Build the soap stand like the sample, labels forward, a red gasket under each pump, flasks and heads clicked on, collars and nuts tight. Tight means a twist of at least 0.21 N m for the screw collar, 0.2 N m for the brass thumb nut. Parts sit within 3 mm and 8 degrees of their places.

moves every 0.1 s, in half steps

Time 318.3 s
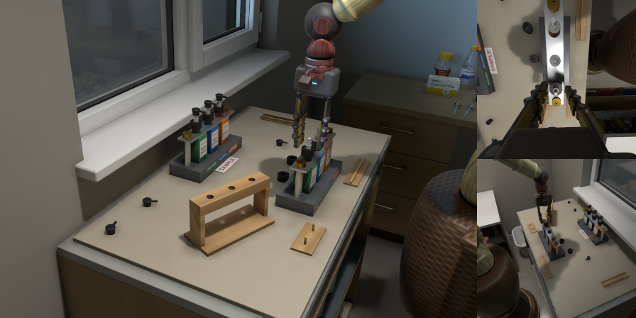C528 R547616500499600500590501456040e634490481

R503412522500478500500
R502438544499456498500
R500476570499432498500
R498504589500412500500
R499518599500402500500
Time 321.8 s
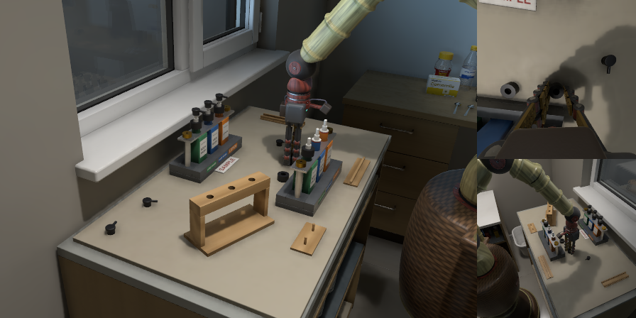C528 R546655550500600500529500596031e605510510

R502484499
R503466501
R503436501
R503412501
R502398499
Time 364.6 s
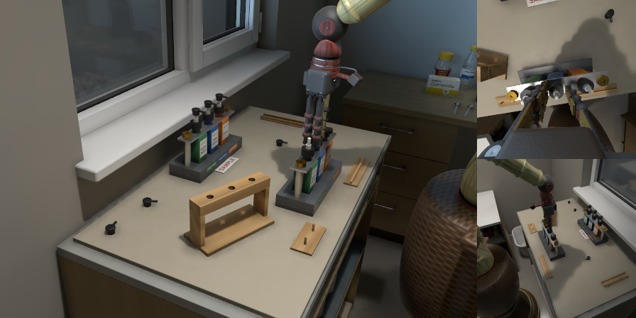C528 R554622515499600500557500582040e634491485

R503496501500374500500
R502496499500374500500
R502496499500374500500
R504498499500376500500
R504498499500376500500
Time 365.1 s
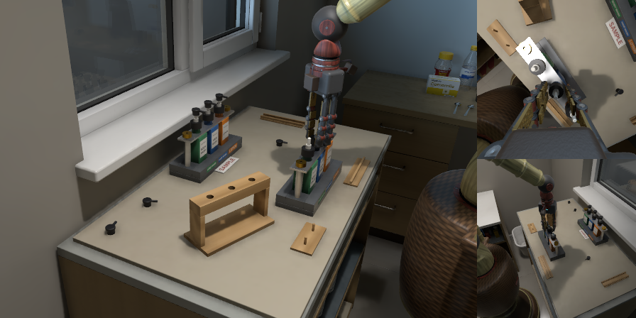C528 R554622515500600500442500581040e634491485

R502496499500374500500
R502496499498374501500
R502496499498374501500
R504498499500374500500
R504498499500374500500
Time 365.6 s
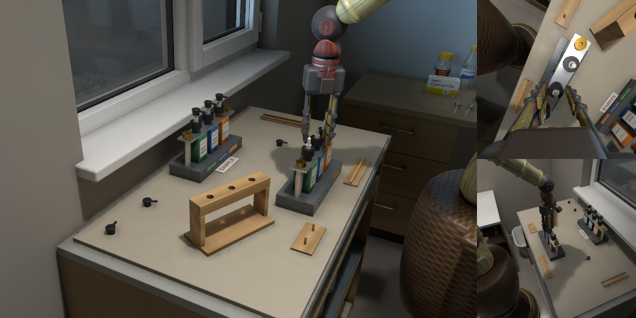C528 R554622515500600500401500484040e633491485

R504496499500378500483
R502496499500398500500
R502496499501426502500
R504498499498460501500
R504496501
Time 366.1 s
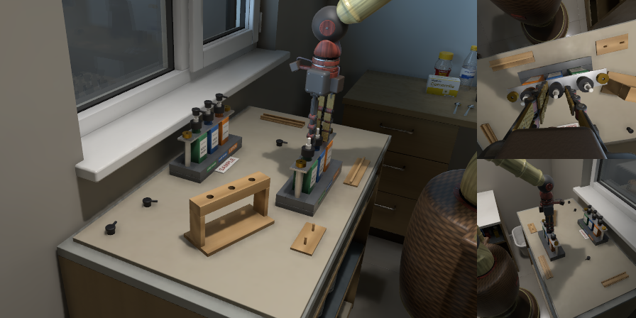C528 R554622515500600500441500419035e634491485

R503496501500498500500
hold
hold
hold
R502496499501524502500
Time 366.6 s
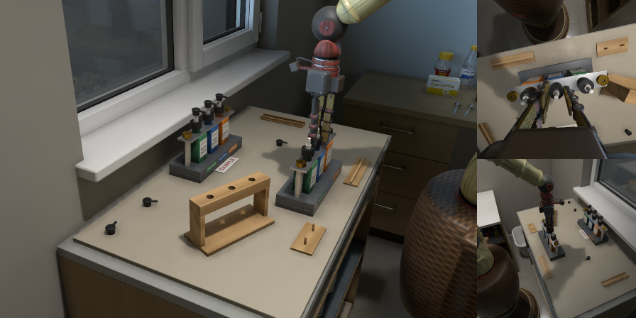C528 R554622515500600500442499418031e633492485

R502496499501552502500
R503496501500584500500
R503496501500608500500
R503496501502620499500
R503496501502622499500
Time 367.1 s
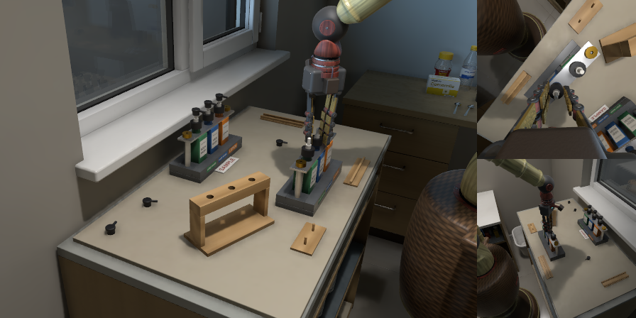C528 R554622515499600499402499480031e634492485

R503496501502622499500
R503496501502622499500
R503496501502622499500
R503496501500622500500
R504496501500622500500
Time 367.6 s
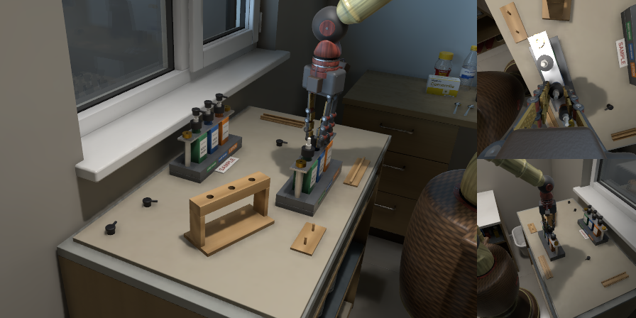C528 R554622515499600500436500577031e634492485

R504496501500622500500
R504496501500622500500
R504496501500624500500
R504496501500624500500
R504496499500622500500
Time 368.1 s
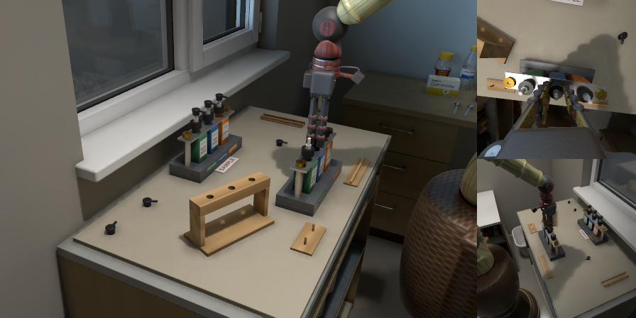C528 R554622515499600500539501592030e634492485

R504496499500622500500
R504496499500622500500
R504496499500622500500
R504496499500622500500
R504496499500622500500
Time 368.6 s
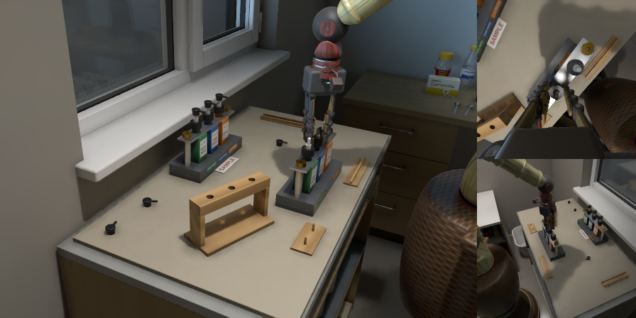C528 R554622515499600500600501510030e634492485

R504496499500624500500
R502496499500624500500
R502496499500618500500
R502496499500598500500
R502496499500576500500
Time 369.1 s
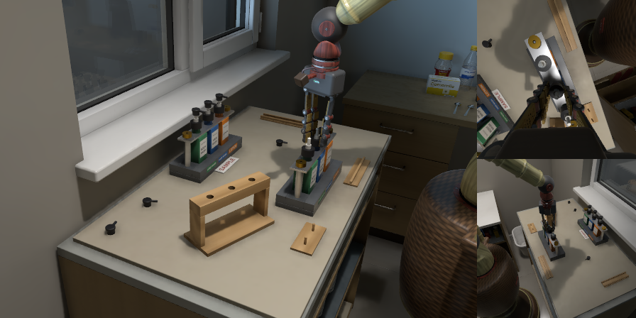C528 R554622515500600500561500421031e633492485

R504496501501544502500
hold
hold
hold
R504496499499502498510
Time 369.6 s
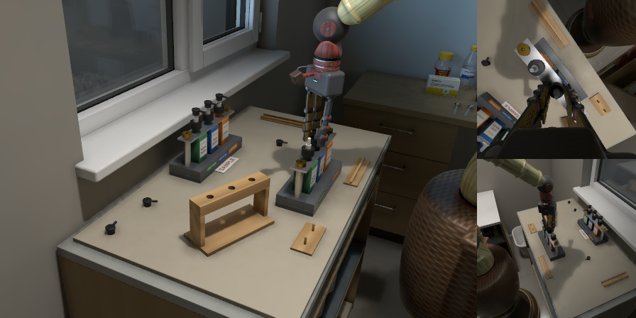C528 R554622515499600500545501411031e634492485

R504496499499500498509
hold
hold
hold
hold
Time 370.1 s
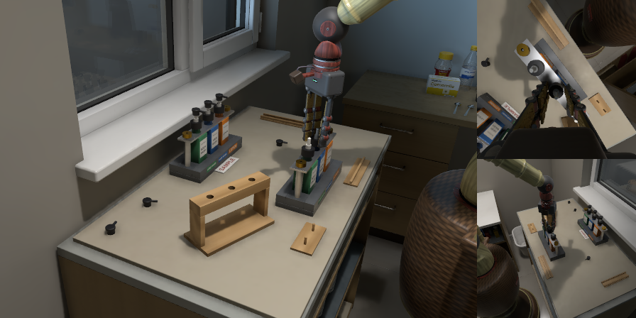C528 R554622515499600500545500411039e634492485

hold
hold
hold
hold
R504484501
R503464501
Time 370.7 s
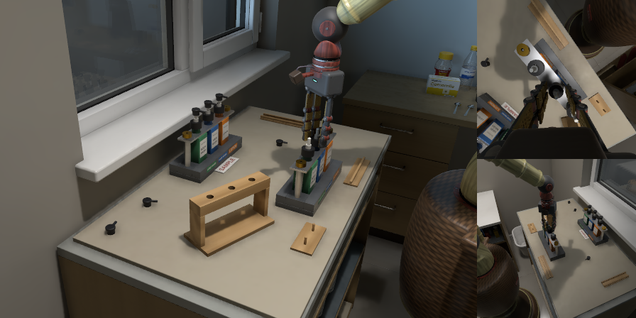C528 R554622515500600500545500411040e634492485

R503434501
R501412504500498500503
R497416518500484500500
R493438538500464500500
R488478565499440498500
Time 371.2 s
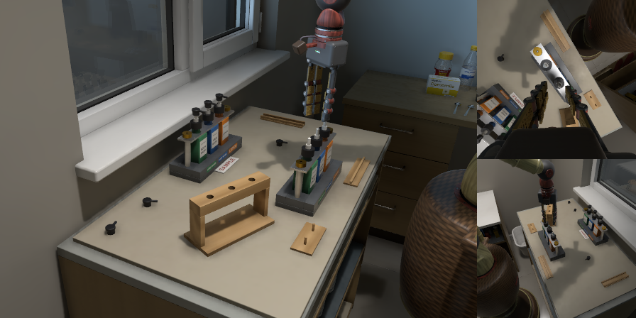C528 R554604519499600500555501417040e640489483

R480508588500422500503
R477528602500410500500
R476530607500402500500
R478530606500398500500
R478530608501398502500
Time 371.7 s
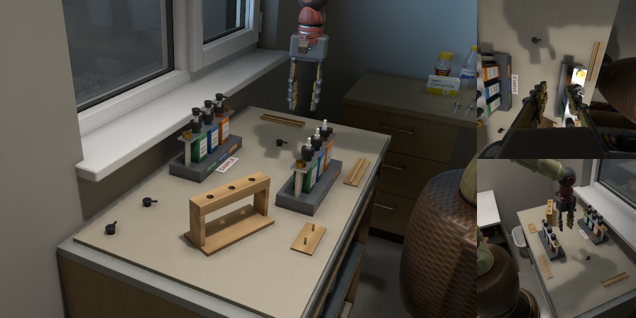C528 R547610544500600499598500481043e627493495

R476530609503400501500
R476532609503400501500
R476542607503400501500
R477554604501404502500
R484578585501422502500
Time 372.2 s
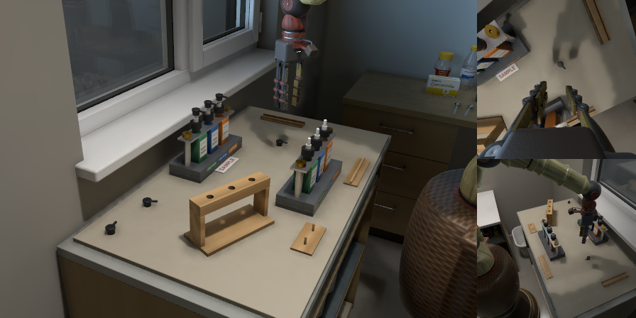C528 R542618569500600499582501557043e613503512

R488596561503442503500
R494600533503464503500
R499586515503482501500
R501560504503494501500
R502538499
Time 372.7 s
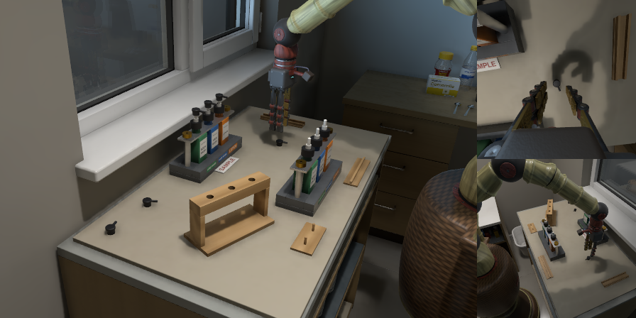C528 R539642581500600499555501583043e604515523

R502518499
R504508499
R502502499
R502500499
hold
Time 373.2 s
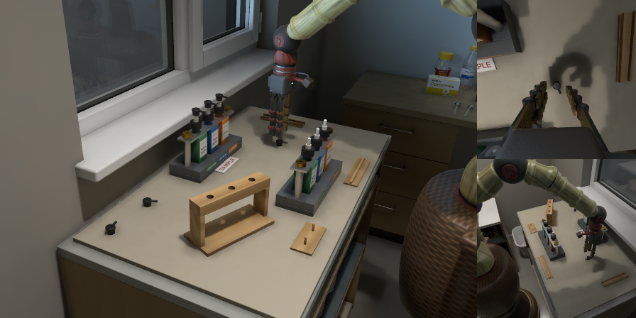C528 R539645580499600500555500583043e603516523

hold
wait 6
R504510501
R504526501
R506540500
R504542501500500500469
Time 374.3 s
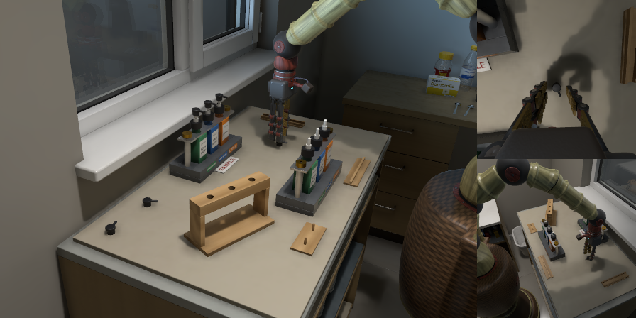C528 R539651581500600500555500583043e601518525

R504532499
R502518499
R502504499
hold
hold
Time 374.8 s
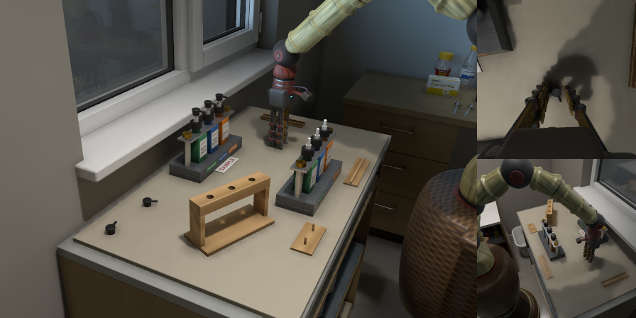C528 R539656581500600500555500583032e600521526

hold
hold
hold
R504480499
R504460499
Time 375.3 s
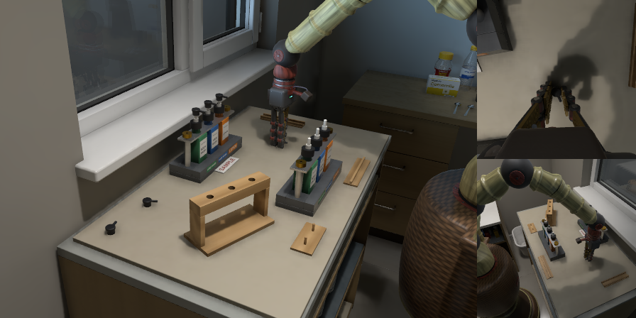C528 R539655581500600500555500583020e600520526

R506430492
R512410479500502500500
R522398457500506500500
R531400435500508500500
R540406416500512500500
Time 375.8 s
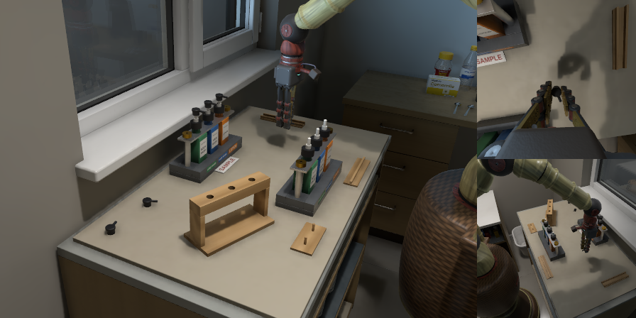C528 R543634573499600501558500581020e610507515

R546412403497514499500
R551418397497514499500
R549420398497514499500
R548420396497514499500
R549422398497514497500
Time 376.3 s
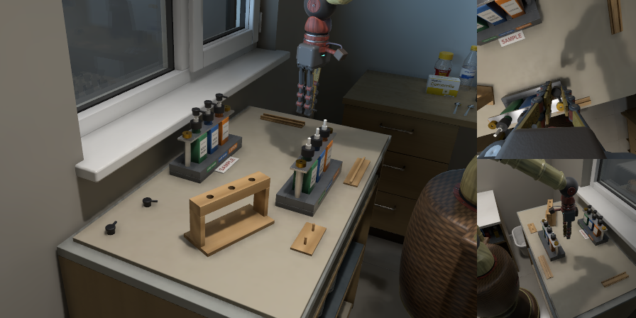C528 R553615550498600501567500575020e630493494

R544430410497512497500
R535446428497510499500
R524480452
R514510472497504499500
R506524487
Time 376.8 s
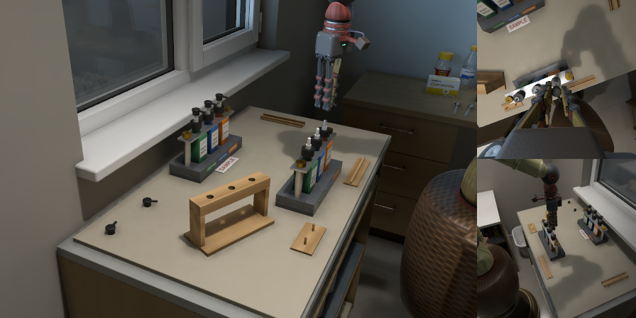C528 R562604530499600500573500569020e643489484

R503518495
R504506499
hold
hold
hold
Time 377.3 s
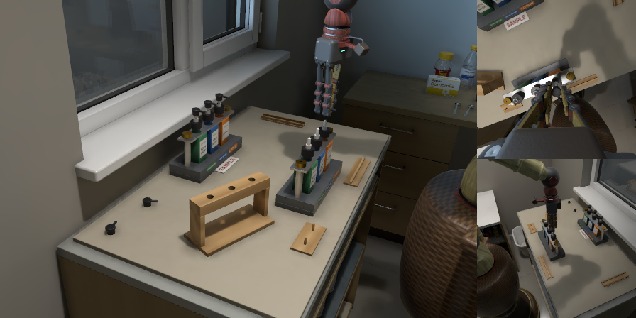C528 R562607530500600500573500568020e642489484

hold
hold
hold
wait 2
R504510499
R506520498500498500500
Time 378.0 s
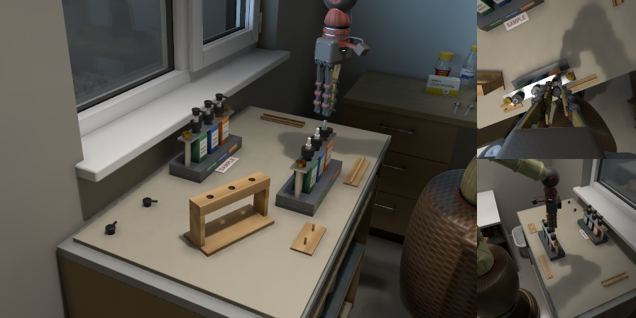C528 R562608530500600500573500568020e642489485

R506526498
R504522499
R504524499
R504526499
R504534499
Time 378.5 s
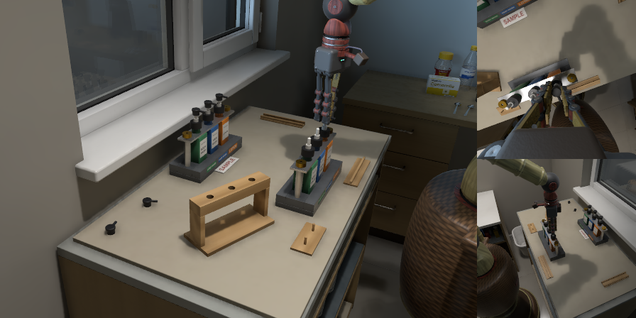C528 R562613530499600500572500569020e639490486

R504536499
R504530499
hold
hold
hold
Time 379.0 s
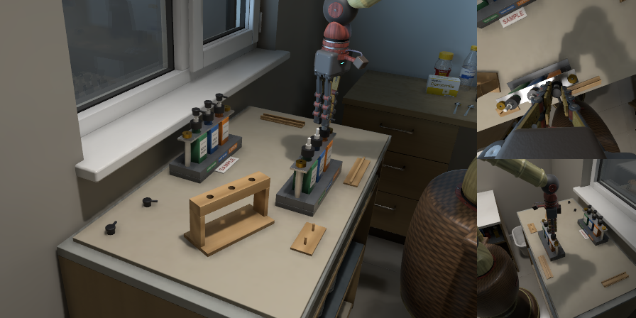C528 R562615530499600500572501569020e638491486

R504520499
R504512499499500498490
R502508499
R503504501499500498512
R503502501
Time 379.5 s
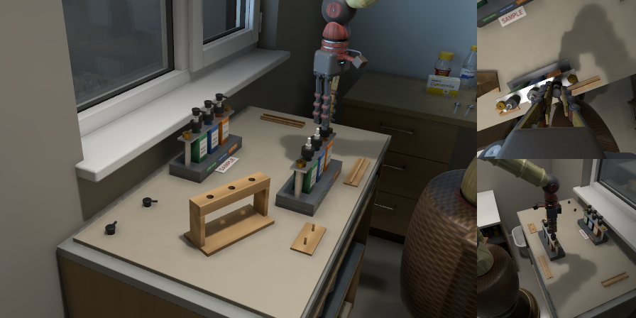C528 R562615530500600500572500569020e638491487

hold
hold
hold
hold
hold
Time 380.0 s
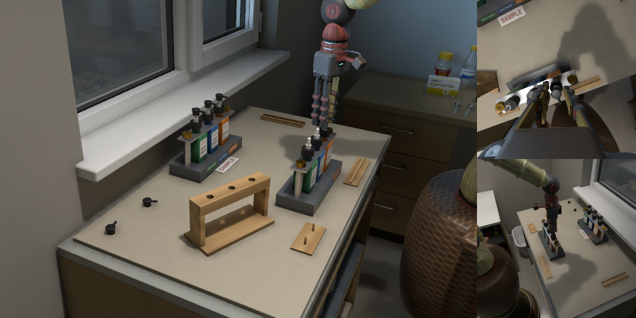C528 R562615530500600500572500569032e638491486

R504496499
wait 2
R502482499
R502464499
R500436500
R497422497501498502510
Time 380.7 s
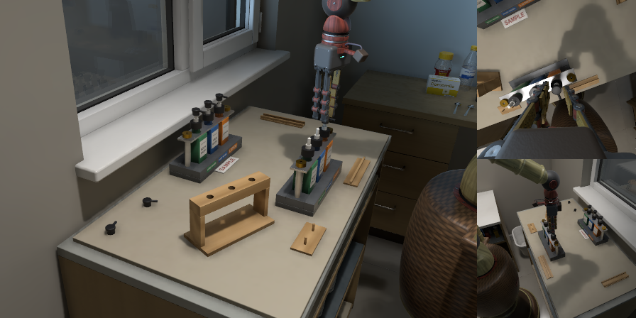C528 R562611530500600500572500569032e641490485

R475432489501496504500
R451462478501494504500
R422500467502490506500
R400526459502486508500
R390538454504484511500
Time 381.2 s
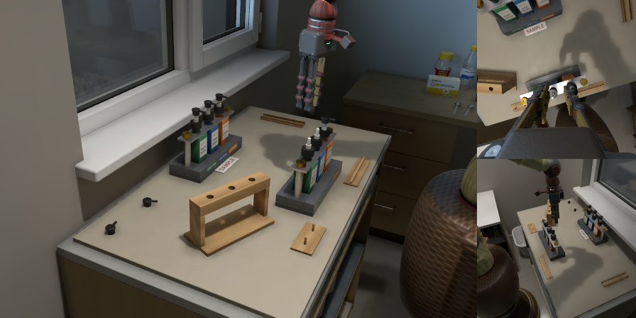C528 R546603524496600502567501574033e636490485

R388540452504484511500
R389540450504484513500
R389540450504484513500
R387540451504484513500
R386540453504484513500
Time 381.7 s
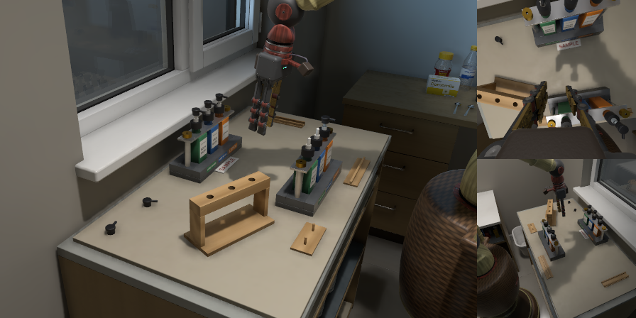C528 R517613512487599505556503583042e616497486

R386540453504484513500
R388540452506484513500
R387540451506484513500
R385540451506484513500
R385540451506484513500
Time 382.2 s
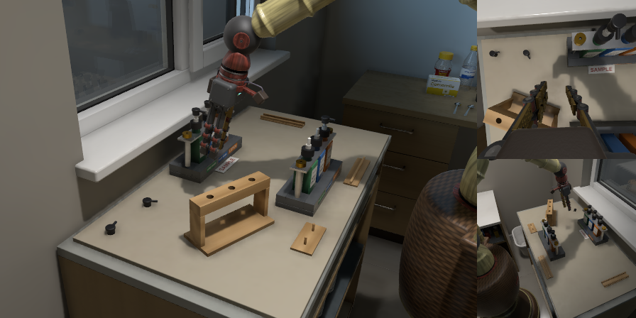C528 R487624500478597508544503590042e594508483

R386540453506484513500
R388540452506484513500
R391542456506486513500
R410552468506488511500
R433560482505492509500
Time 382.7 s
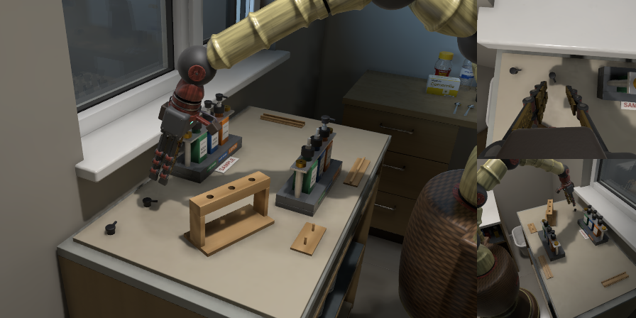C528 R458636488470595510533500595042e575525478

R461552496
R482534502
R495518504
R499508503
R500502500
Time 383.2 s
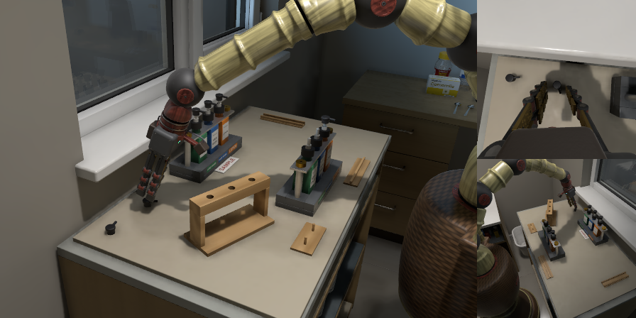C528 R452645488467594511531500595042e569533478

hold
R503498501
R503498501
hold
hold
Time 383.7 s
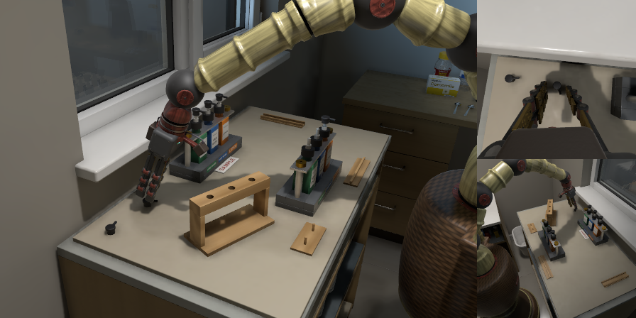C528 R452646488467594511531500595042e569533478

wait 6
R501506502
R497516503500498500500
R493530504
R489532506500500500470
R495524504
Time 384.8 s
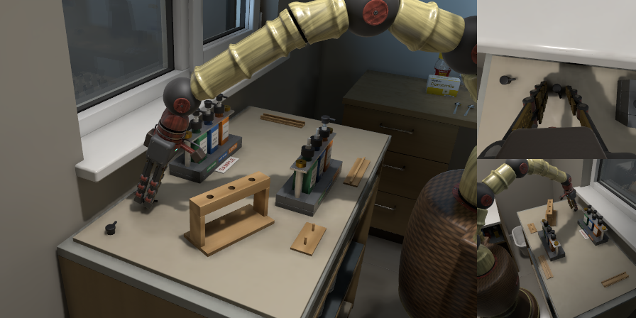C528 R450652489468594510530500595042e566537478

R499510503
hold
hold
hold
R502498499
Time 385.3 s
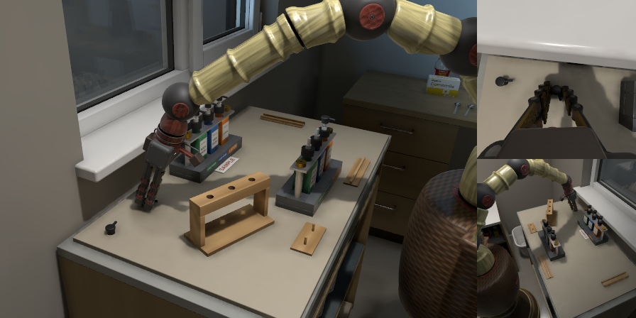C528 R450653489467594511531500595023e565538478

hold
hold
R508484498
R514468498
R533442498501502502500
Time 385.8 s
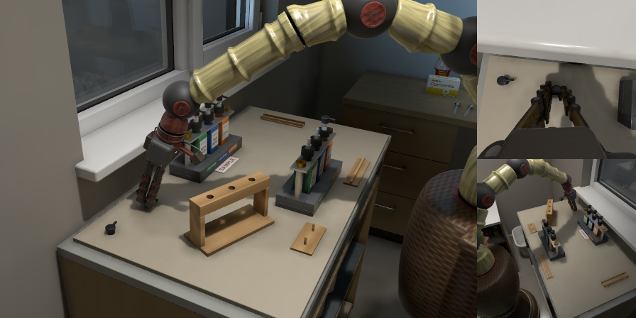C528 R450651489467594511531500595021e566537478

R554428499500504500500
R581424503500510500500
R602432509499514498500
R616440513499518496500
R619442516499518496500
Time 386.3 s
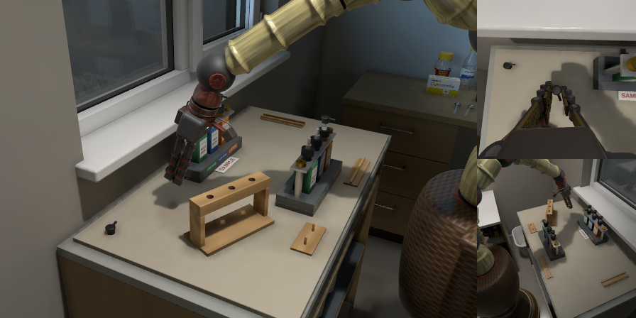C528 R471635490467594513539501592021e584517478

R619442516499518496500
R619442516499518496500
R618442514501520496500
R618442514501520497500
R618442514501520497500
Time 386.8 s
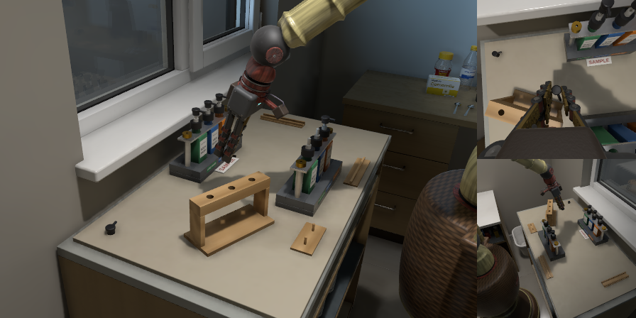C528 R501621494470594518553501585021e610501477

R619442516499518498500
R619440516499518498500
R619440516501520497500
R618442514501520497500
R614444513501518497500
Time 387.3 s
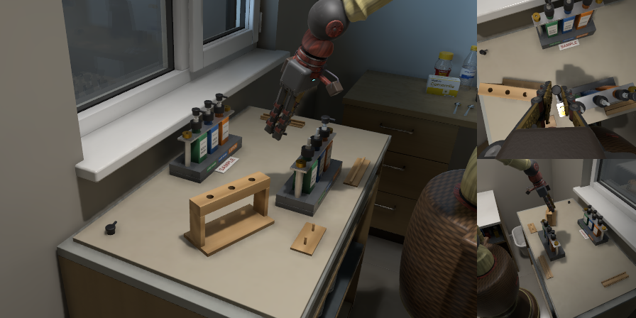C528 R531607497473594522566501575021e640491477

R599452512501516497500
R580466512501514497500
R551496507
R528518503499504498500
R511524501499502498500
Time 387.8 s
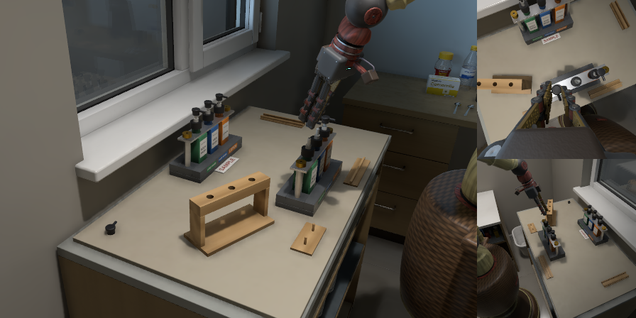C528 R548603499476594525573501569021e656489476

R504514501
R504504501
hold
hold
hold
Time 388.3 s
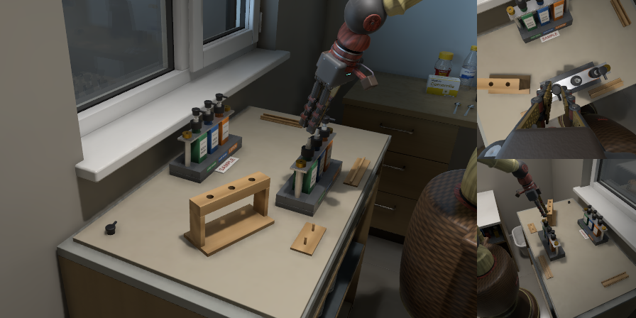C528 R548605499477594525573500568021e655490476

hold
hold
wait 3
R504510499
R504522501
R504526501
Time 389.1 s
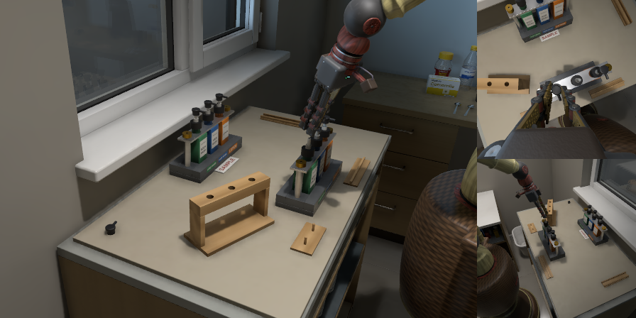C528 R548608499477594525573500568021e654490476

R504522501
R504524499
R504528499
R504536499
R503540501
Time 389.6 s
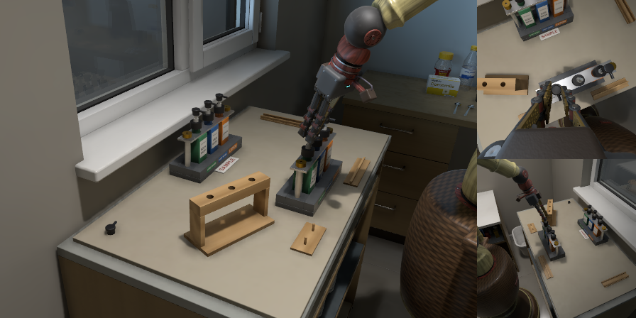C528 R548612499476594525573501568021e651491476

R504532499497498497500
hold
hold
R504522499
R504514499
